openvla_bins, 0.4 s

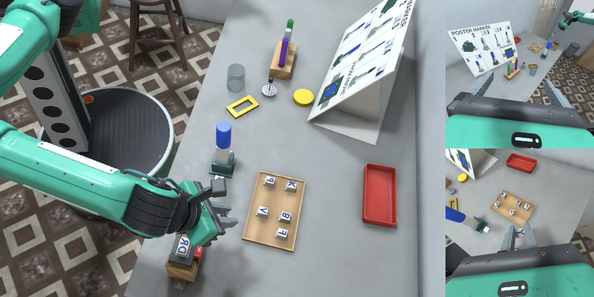R 10 132 827, 59 18 79, 43 76 -49, 20. L 51 -685 1156, 31 95 -10, -94 29 -16, 110. Base. Camera 931, 1 -56 -83

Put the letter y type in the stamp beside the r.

108 135 127 128 96 80 20 128 128 128 128 128 128 255 128 128 128
